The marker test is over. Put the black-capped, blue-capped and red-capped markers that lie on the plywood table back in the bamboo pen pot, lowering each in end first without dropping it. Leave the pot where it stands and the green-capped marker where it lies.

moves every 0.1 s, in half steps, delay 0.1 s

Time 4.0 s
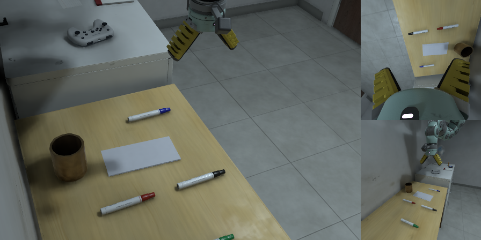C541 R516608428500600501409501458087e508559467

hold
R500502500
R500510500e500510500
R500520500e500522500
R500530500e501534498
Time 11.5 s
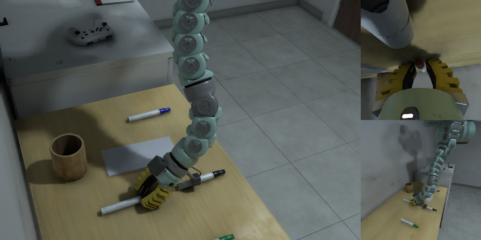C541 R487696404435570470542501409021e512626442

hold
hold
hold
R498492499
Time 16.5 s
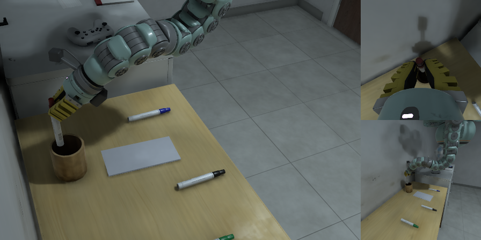C541 R437650425431572495492499600012e501618458

R497566497
R499558496
R503552499
R503542499
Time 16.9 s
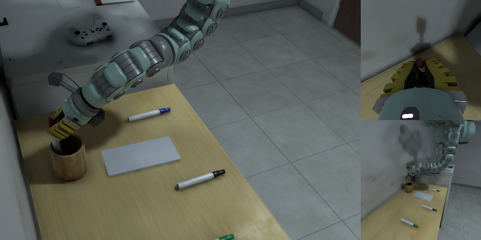C541 R435664425430572496492497600012e501622456

R500532500
R500524500500500500524
R502514501
hold
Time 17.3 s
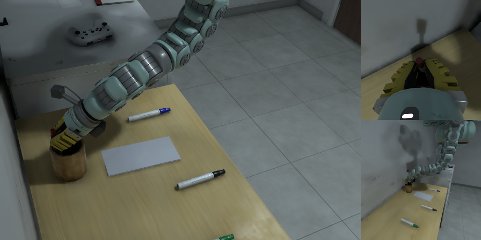C541 R436672425431572496492497600012e501624455

hold
hold
hold
hold
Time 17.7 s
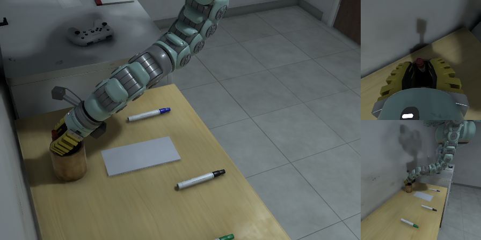C541 R436672425430572496491497600032e501624455

hold
hold
R523488502
R550474503496504499519
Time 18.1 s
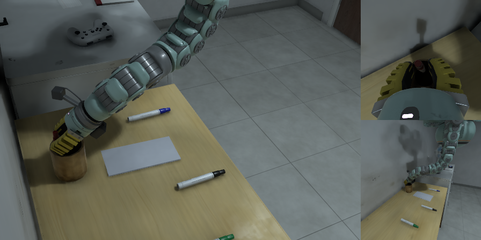C541 R436672425431572496491497600032e501624455

R579474505474520497500
R593478506447538494500
R600486511432550488500
R597492514428554487500
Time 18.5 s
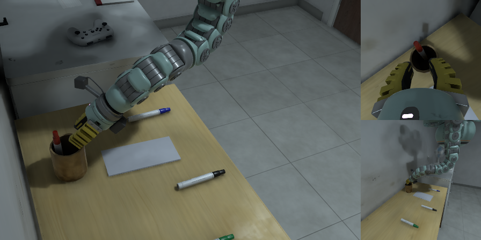C541 R451667425432572491505517598039e515625459

R593500513431552485500e610478508
R591508514436550483500
R591514514435550479500
R600518513432552475500
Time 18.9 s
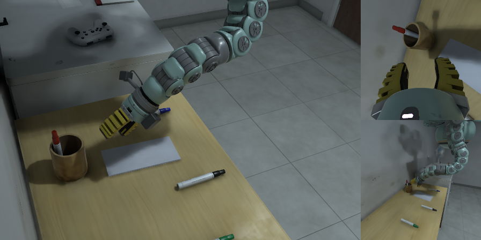C541 R472666427435573479543558569053e539620461

R604522512432552475500
R605524510433552474500
R603528510434552470500
R605532509437548469500
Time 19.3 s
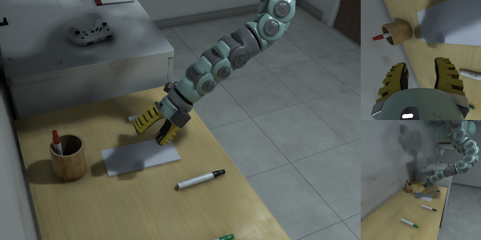C541 R493669429439572468572568514053e557610461

R605532509441544468500
R604534508444542467500
R598534506448540468500
R593534506454536468500
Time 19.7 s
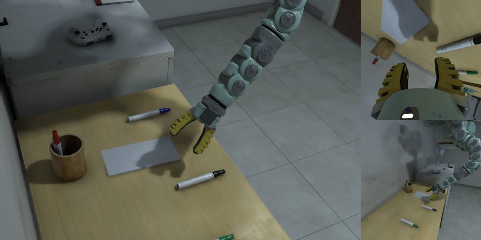C541 R516676431443570457582543461053e567609471

R583530507461530473500
R569526504470522478500e506514524
R554520503476516483500
R542516502484512486500
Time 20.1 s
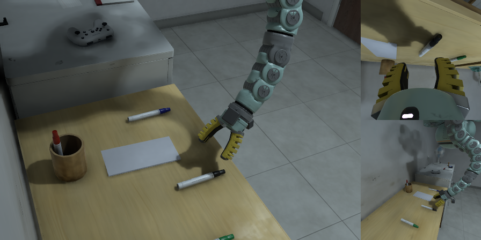C541 R534683433446568450575511434053e570612479

R526510503491508490500
R513504500
hold
hold
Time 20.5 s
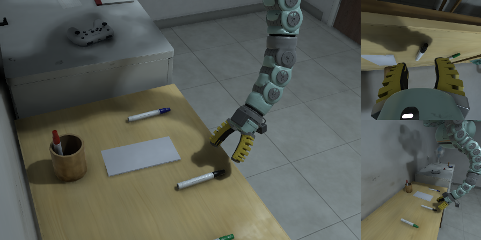C541 R540685433448568448570500429053e570613480

hold
hold
R494518481498500499500
R485538465498498499490
R476544460
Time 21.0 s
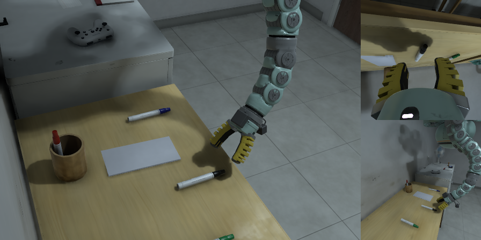C541 R540686432448568448571500429053e569615479

R480542467500498500480
R483536477
R486528484
R494516494
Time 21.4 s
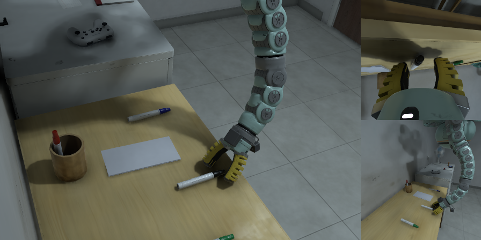C541 R535696425448567447572500430043e559624470

hold
R494506498501500498463
hold
hold
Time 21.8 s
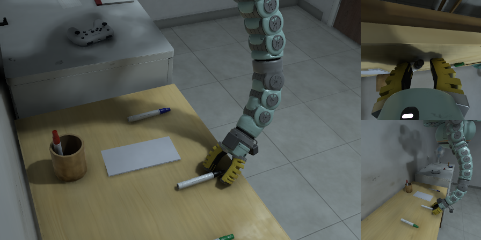C541 R535697424449568447572500430036e559624470

hold
hold
hold
R498494499
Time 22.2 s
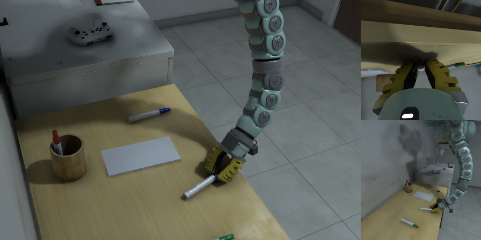C541 R535697424449568447572500430013e559624470

R495474496
R496454494
R495446496
R496458501499500502500
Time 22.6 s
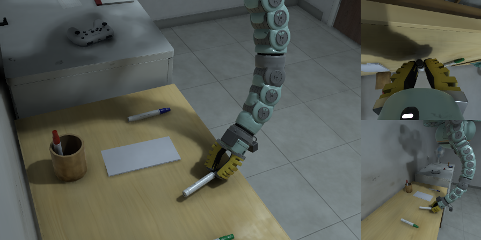C541 R534691423449568447572499430012e563620472

R497480501
hold
R498500499
hold
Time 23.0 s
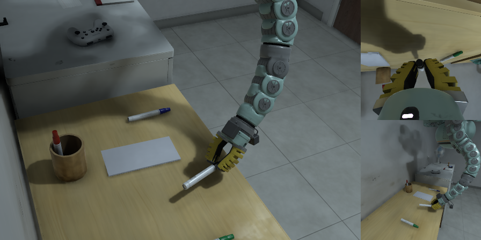C541 R534686423449568447572500430012e566616473

hold
R474492490509490510500
R447480483518476519500
R423466478530464528500
R415460482538456535500
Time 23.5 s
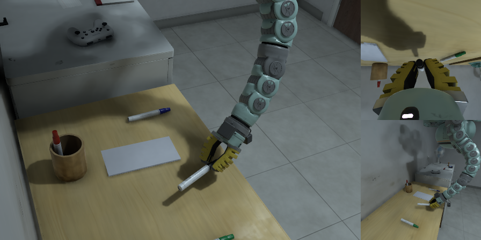C541 R528684421449567447577509437012e565616471

R409454486545452540500
R407450492551448542500
R408446496556448544500
R407444498561448543500e462482469
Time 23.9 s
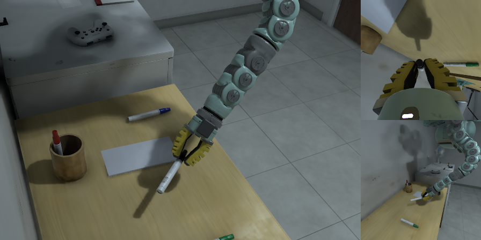C541 R509674417447569450585547476012e561612464

R408444501563446542500e454494479
R407444504564446540500e448508492
R407442504565446538500e442516490
R408442507568444535500e438514477
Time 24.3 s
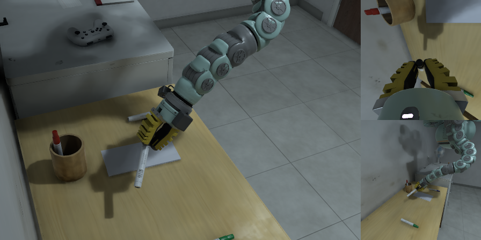C541 R489662417443572460563569536012e551611460

R407446511571444534500e436512466
R408450513569442532500e431510462
R411458517570444525500e428508463
R415464516565446521500e426506469
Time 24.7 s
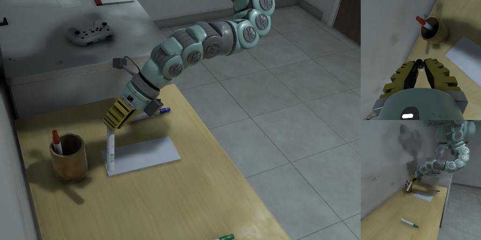C541 R468651419439574472519549585012e537614454

R426474516553452517500e428510489
R437482515542460513500e431514507
R452492515531470509500e446512514
R466496511521478506500
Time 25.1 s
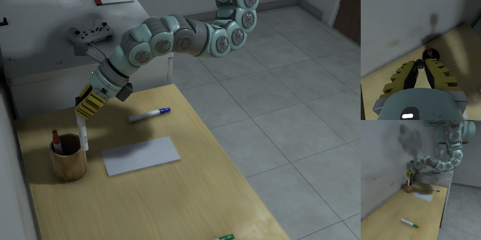C541 R451645423437575480482511598012e521616451

R482498504511488504500
R493500502
R500500500500498500500
R500500500
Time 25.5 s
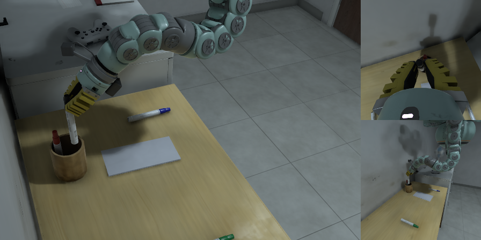C541 R446645425437575481472501596012e515617453

hold
hold
hold
R484510492
R470524483
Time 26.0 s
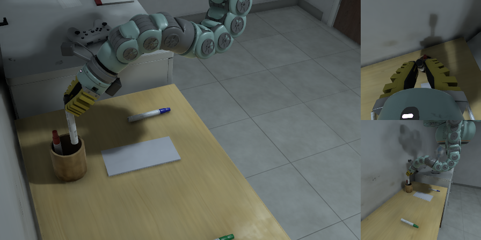C541 R446645425437575480471501596012e515617453

R475548482503500503500
R491572488506500502500
R503580492506500502500
R502570494506500502500
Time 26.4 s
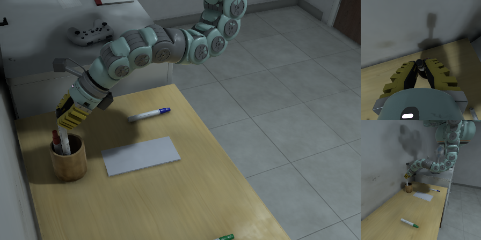C541 R442657421436575482471498596012e512621450

R504560495506500502500
R503550497
R503538497
R500526500500500500524
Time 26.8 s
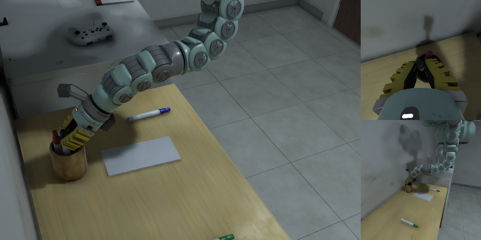C541 R443668420435575485471494596012e512623449

R501516498
hold
hold
hold
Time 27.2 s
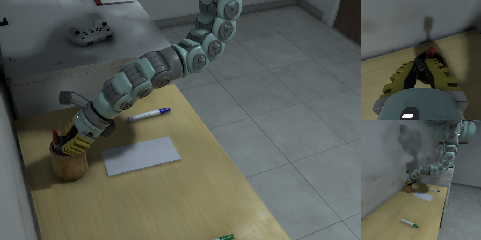C541 R442672420435575485471494596013e511624449

hold
hold
hold
hold
